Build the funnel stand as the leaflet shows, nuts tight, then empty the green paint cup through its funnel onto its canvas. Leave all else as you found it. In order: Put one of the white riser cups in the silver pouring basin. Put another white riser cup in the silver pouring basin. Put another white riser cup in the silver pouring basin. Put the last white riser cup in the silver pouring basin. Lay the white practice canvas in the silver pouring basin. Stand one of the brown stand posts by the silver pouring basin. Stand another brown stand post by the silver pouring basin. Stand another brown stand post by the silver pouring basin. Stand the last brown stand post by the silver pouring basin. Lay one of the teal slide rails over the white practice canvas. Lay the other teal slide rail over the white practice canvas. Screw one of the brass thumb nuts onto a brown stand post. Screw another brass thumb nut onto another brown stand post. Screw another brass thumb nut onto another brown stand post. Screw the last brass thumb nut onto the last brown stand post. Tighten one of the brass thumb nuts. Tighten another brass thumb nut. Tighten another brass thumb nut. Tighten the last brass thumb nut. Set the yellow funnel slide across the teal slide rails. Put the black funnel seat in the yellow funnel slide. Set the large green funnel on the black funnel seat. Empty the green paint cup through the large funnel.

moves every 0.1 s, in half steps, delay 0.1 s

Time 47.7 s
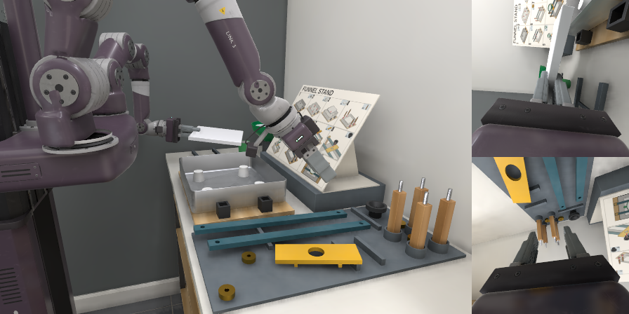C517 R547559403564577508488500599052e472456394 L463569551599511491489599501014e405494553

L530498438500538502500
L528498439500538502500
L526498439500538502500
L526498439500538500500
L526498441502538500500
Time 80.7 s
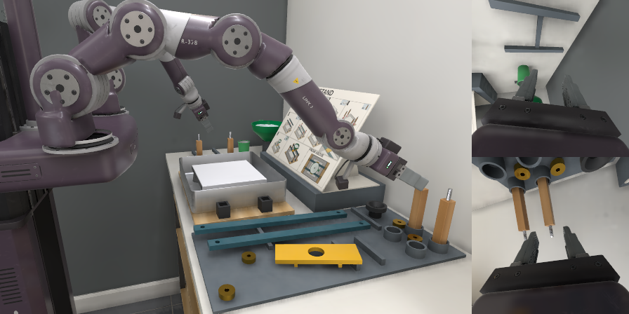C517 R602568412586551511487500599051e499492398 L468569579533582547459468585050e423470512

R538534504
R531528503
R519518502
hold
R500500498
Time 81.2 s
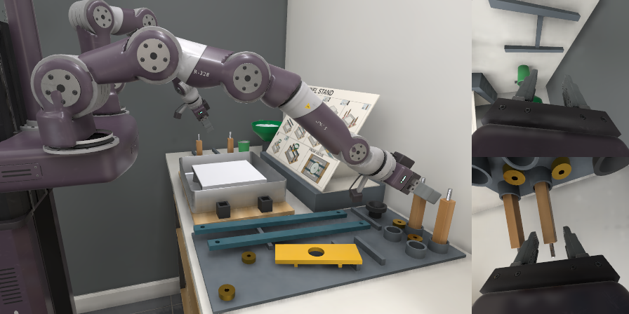C517 R611576413586551511487500599051e504507399 L469569579533582547459467585050e423470512

R500496498
hold
hold
R498498498498500500460
R498498498498500500460
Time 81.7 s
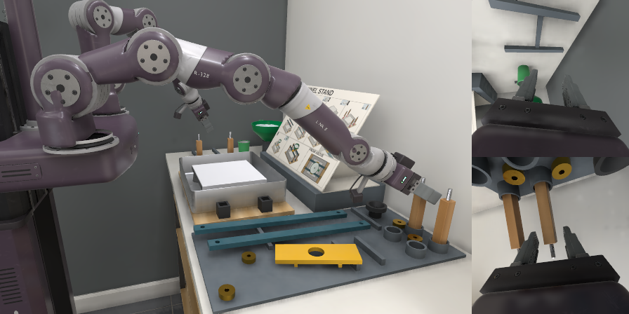C517 R611576413586550511487500599051e504508399 L468569579533582547459467585050e423470512

R498498498500500500460
R498498498502500500490
R498482498500500500490
R498456498500500500490
R498440500
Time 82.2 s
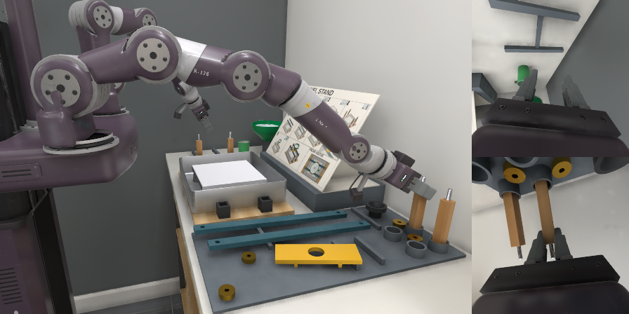C517 R611574413586551511487501599020e504507399 L469569579533582547459467585050e423470512

R498440498
R498456498
R498478498
hold
hold
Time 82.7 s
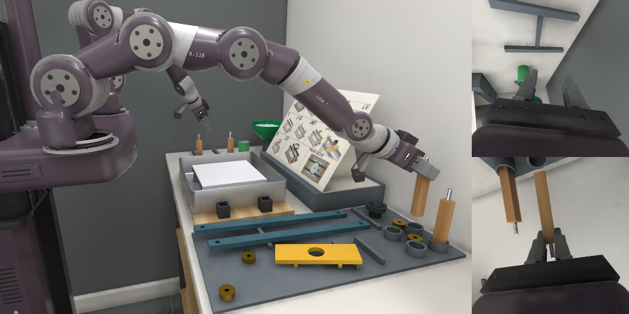C517 R611564413585551511487501599020e502497399 L468569579533582547459467585050e423470512

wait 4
R498496500
hold
hold
hold
R473496498
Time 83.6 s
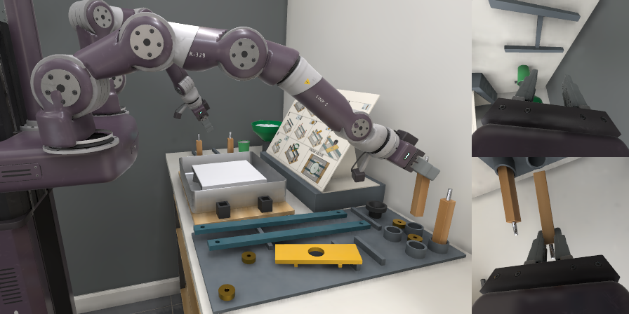C517 R611563413586551511487501599020e502497399 L468569579533582547459467585050e423470512

R444494498500498500500
R416490500
R398488500500498500500
R385488500500498500500e449434499
R383490499500496500500e444440498
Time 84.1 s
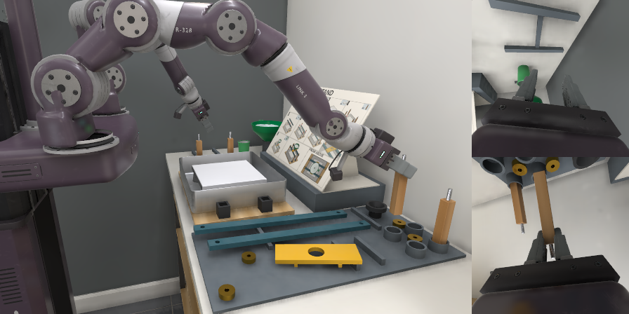C517 R595562413586550512486501599020e495484399 L468569579533582547459467585050e423470512

R381490499500496500500e444446498
R384490500502496500500
R384492500502496500500
R382492501500494502500
R383490509500492502500
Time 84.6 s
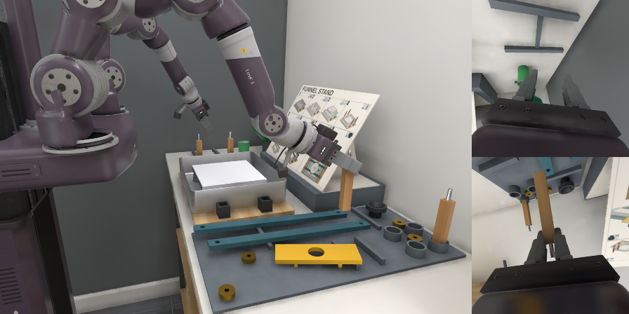C517 R564559413586549515483500598020e481469399 L468569579533582547459468585050e423470513

R386490520502492500500
R392492542500494500500
R403494562498494500500
R420496583498492500500
R433496596500492500500
